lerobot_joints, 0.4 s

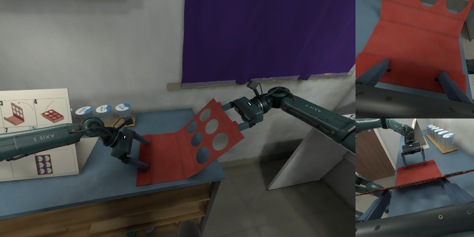R joints 77 42 -76 66 -34 81 -85, 528 -133 906, -21 90 -38, 98 22 -1, 110. L joints 77 62 -94 105 -66 43 -52, 462 159 781, 15 -69 -71, -98 -21 -1, 110. Torso joints 263. Base. Camera 116 6 1207, 81 5 -59, 7 -100 0
{"right_j1.pos": 76.6, "right_j2.pos": 41.8, "right_j3.pos": -76.0, "right_j4.pos": 66.4, "right_j5.pos": -34.1, "right_j6.pos": 80.5, "right_j7.pos": -85.0, "right_grip.pos": 100, "left_j1.pos": 76.8, "left_j2.pos": 61.7, "left_j3.pos": -93.6, "left_j4.pos": 104.9, "left_j5.pos": -65.9, "left_j6.pos": 42.8, "left_j7.pos": -51.8, "left_grip.pos": 100, "t1.pos": 263.3, "forward.pos": 0.0, "left.pos": 0.0, "turn_left.pos": 0.0}

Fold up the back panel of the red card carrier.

{"right_j1.pos": 74.5, "right_j2.pos": 35.9, "right_j3.pos": -71.6, "right_j4.pos": 76.6, "right_j5.pos": -29.9, "right_j6.pos": 66.9, "right_j7.pos": -77.8, "right_grip.pos": 100, "left_j1.pos": 76.6, "left_j2.pos": 61.4, "left_j3.pos": -94.2, "left_j4.pos": 104.7, "left_j5.pos": -66.7, "left_j6.pos": 42.7, "left_j7.pos": -51.4, "left_grip.pos": 100, "t1.pos": 262.9, "forward.pos": 0.0, "left.pos": 0.0, "turn_left.pos": 0.0}
